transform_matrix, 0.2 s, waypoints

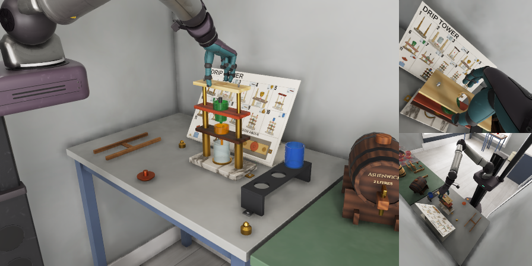R 557 -91 293, 1 -2 -100, 100 8 1, 70, tips 15 2 125, 23 86 126, 6 86 126, -10 41 58, -22 41 52. Base. Camera -166 -886 526, 58 73 -36, 77 -64 -4
matrix: -0.077 0.997 0.008 0.557 0.997 0.077 -0.017 -0.091 -0.017 0.007 -1.000 0.293; gripper: 0.070; thumb: 0.015 0.002 0.125; index: 0.023 0.086 0.126; middle: 0.006 0.086 0.126; ring: -0.010 0.041 0.058; little: -0.022 0.041 0.052
base: 0.000 0.000 0.000

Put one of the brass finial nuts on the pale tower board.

matrix: -0.077 0.997 0.008 0.552 0.997 0.078 -0.017 -0.091 -0.017 0.007 -1.000 0.324; gripper: 0.069; thumb: 0.015 0.005 0.125; index: 0.023 0.088 0.126; middle: 0.006 0.088 0.126; ring: -0.010 0.040 0.062; little: -0.021 0.040 0.055
